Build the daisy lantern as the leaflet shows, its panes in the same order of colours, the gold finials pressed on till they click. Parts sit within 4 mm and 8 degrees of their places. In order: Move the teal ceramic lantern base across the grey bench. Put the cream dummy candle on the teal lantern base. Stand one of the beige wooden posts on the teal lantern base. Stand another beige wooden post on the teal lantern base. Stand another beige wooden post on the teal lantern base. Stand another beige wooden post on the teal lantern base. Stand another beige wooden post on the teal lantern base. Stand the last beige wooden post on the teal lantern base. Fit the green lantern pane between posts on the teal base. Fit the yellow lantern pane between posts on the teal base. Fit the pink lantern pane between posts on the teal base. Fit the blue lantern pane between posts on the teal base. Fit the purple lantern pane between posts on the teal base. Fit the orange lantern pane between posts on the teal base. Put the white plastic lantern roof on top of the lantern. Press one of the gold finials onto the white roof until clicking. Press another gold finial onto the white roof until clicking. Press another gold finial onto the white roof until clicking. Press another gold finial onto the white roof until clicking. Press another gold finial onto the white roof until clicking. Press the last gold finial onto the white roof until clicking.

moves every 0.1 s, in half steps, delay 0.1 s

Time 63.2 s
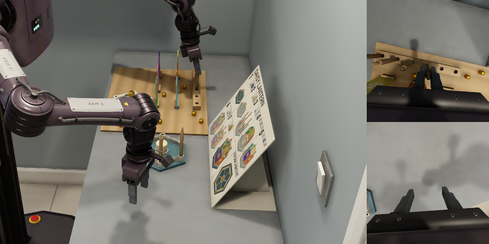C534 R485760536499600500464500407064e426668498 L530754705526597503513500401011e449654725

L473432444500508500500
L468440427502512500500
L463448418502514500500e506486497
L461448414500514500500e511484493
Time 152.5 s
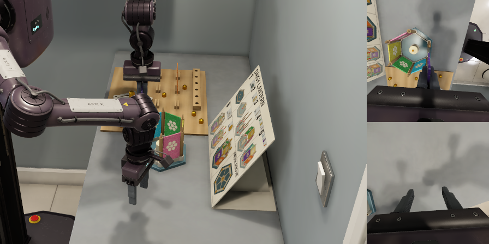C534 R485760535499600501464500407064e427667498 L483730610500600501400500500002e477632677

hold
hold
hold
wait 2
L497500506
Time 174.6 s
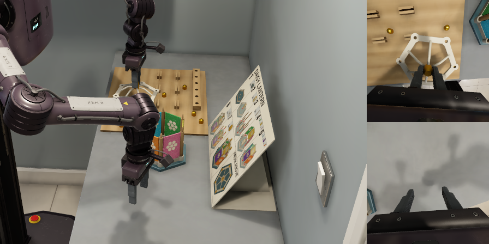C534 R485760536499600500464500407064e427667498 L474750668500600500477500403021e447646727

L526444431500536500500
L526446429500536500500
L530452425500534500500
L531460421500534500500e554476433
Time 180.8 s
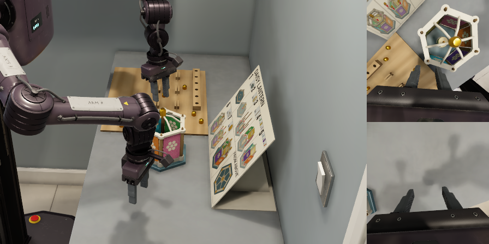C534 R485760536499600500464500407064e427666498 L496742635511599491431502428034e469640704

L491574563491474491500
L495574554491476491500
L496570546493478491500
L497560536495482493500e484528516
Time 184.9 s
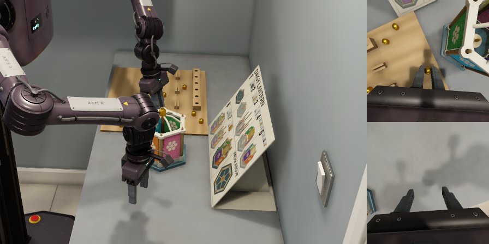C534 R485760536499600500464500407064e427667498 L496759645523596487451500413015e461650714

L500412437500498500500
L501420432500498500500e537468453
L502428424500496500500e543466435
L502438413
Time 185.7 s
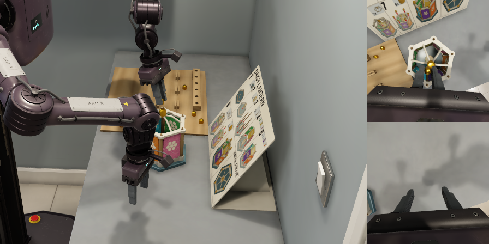C534 R485760535499600500464500407064e427666498 L498731609523597489454500411015e475640690

L501524419e516516411
L500536439e507528434
L501538462e504528456
L499532476498498500500
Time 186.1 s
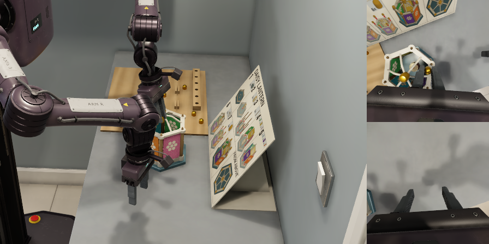C534 R485761535499600501464500407064e427667498 L498737593523597489456501410015e479643671

L499524490
L498518498
hold
hold
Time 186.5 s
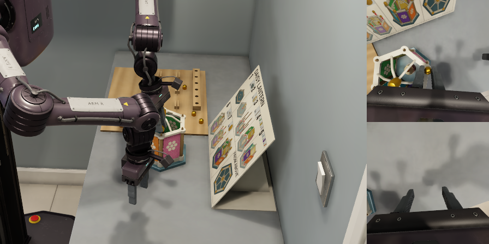C534 R485760535499600500464500407064e427666498 L499742590523597489457500410015e479647666

hold
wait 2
L497498506
hold
hold
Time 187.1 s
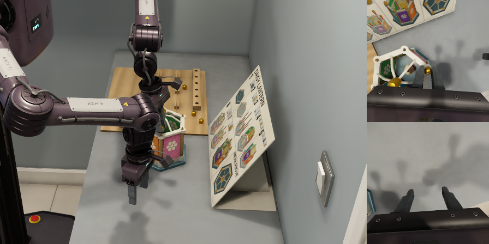C534 R485760535499600500464500407064e427666498 L499742590523597489457500410015e479647667

hold
L500506502
L499512504
L497514504
L500512502
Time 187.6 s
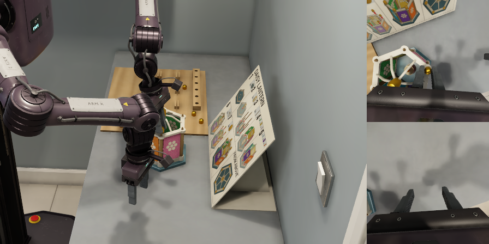C534 R485760535499600501464500407064e427666498 L499744591523597489457500410015e479648667

L498512502
L498512502
L499514504
L499516506
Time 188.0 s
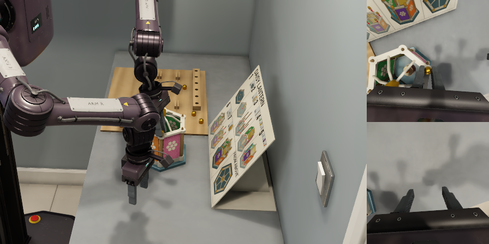C534 R485760535499600500464500407064e427666498 L499747590523597489457500410015e479649666

L499522508
L499528508
hold
L497524510
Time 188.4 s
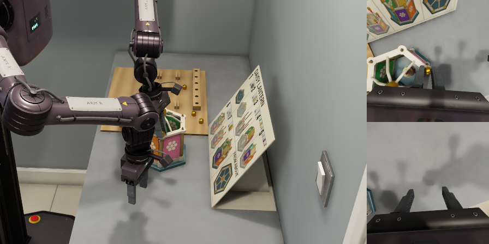C534 R485760535500600500464500407064e427666498 L499747590525596488457500410016e479650666

L495514507
L493504505
L495502505
hold
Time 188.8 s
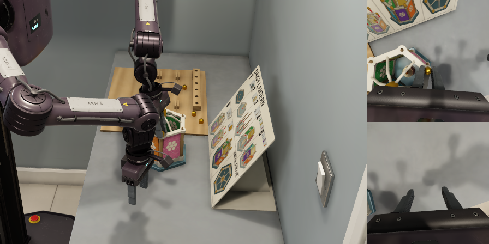C534 R485761535499600501464500407064e427667498 L499747590524596488457500410015e479650666

hold
hold
hold
L497502504502500500519
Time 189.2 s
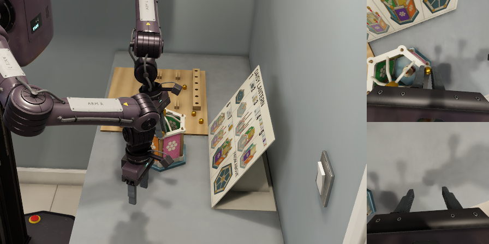C534 R485760535499600500464500407064e427667498 L499747590524596488457500410015e479650667

Le501494492
hold
hold
hold
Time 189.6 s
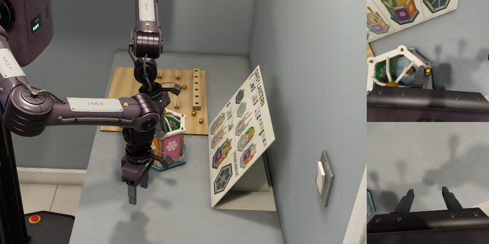C534 R485760535499600501464500407064e427667498 L499748591524597489457501410031e479649666

hold
L498496502
L495476505
L493450509
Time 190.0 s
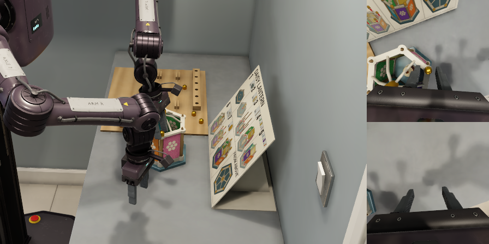C534 R485760535499600500464500407064e427667498 L499747591524597489457501410034e479649666

L482436526500498500500
L470434544500496500500
L457454563500494500500e494472556
L450484574500494500500e492488561
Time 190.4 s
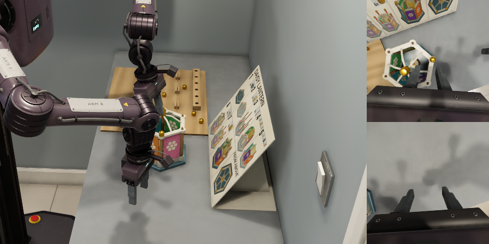C534 R485760535499600501464500407064e427667498 L494734597524596489458500409034e479643673

L447514580500492500500e489506563
L447532579500492500500e487516563
L447542578500494502500e481520562
L447546576500494502500
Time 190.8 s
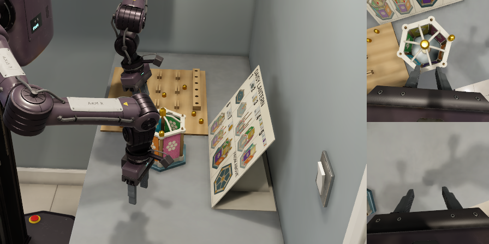C534 R485760535499600500464500407064e427666498 L483738614525596491463500407034e476643687

L448550574500492500500
L450556570500492500500
L453560566500494500500
L455562562500494500500e460542557
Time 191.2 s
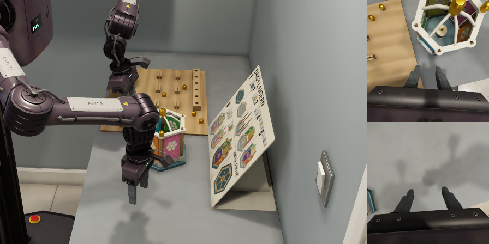C534 R485760535499600500464500407064e427667498 L472749630525597492469500405034e471649700

L460558559500494500500e454540554
L465554552500494500500
L473546539500496500500e467524534
L480540528500498500500e470524528
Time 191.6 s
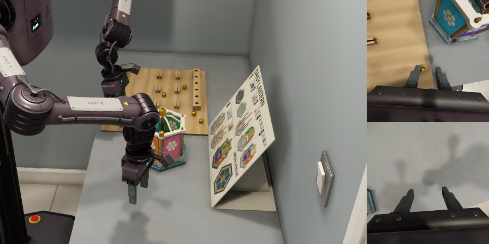C534 R485760536499600500464500407064e427666498 L464762642525597493473500404034e462657712

L488534516e477522517
L495528507
L498516502
L498506502
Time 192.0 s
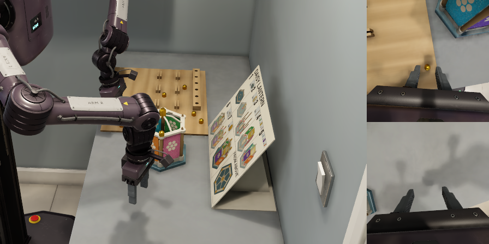C534 R485760535499600500464500407064e427666498 L462769645525597494473500404034e457661716

hold
hold
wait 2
L498500498
L499500496
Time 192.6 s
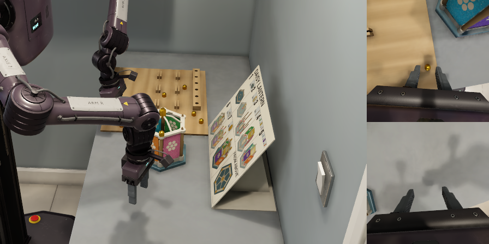C534 R485760535499600500464500407064e427666498 L462770645525597493473500404034e457662716

hold
hold
L498514500
L498530502
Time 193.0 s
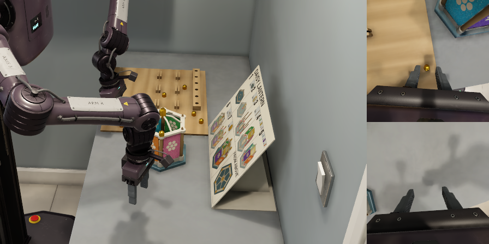C534 R485760535499600500464500407064e427666498 L462770644525597493473500404034e457662715

L498532502
L498524502
L500518502
L498514502
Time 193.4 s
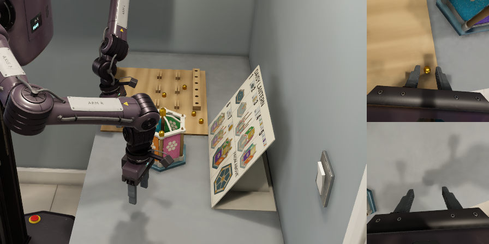C534 R485760535499600500464500407064e427666498 L462776645525597493473500404034e457665714

L498508500
hold
hold
L498500502500500500466
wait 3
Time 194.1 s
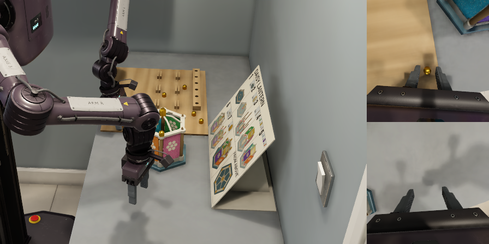C534 R485760535499600500464500407064e427666498 L462778645525597493473500404034e457666713

hold
L500498500
hold
hold
hold
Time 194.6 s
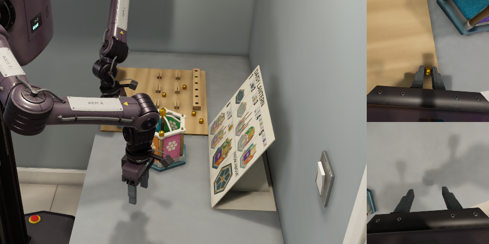C534 R485760535499600500464500407064e427666498 L462778645525597493473500404016e457666713

hold
L498494500
L503472496e506486501
L509446491e508476503
L525430479500502500500e515472494
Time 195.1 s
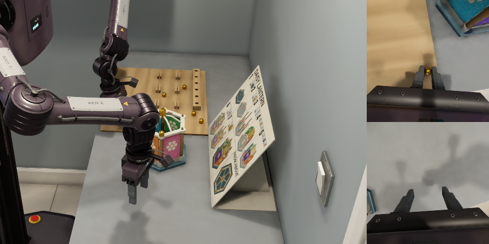C534 R485760536499600500464500407064e427666498 L463774644525597493473500404016e458665714

L539426465500504500500
L548426458502506500500
L551426454502506500500
L551424454500506500500
